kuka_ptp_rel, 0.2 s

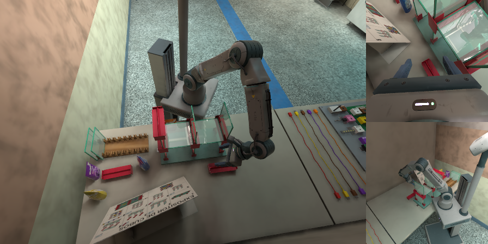R joints 23 35 -26 98 -13 72 136, 327 -362 1060, -57 -5 -82, -7 100 -2, 82. Torso joints 595. Base. Camera 278 -688 1825, -21 48 -85, 92 39 -1

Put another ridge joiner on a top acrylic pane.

PTP_REL {A1 -2.36, A2 4.55, A3 2.00, A4 1.21, A5 -2.56, A6 -6.87, A7 -2.12}
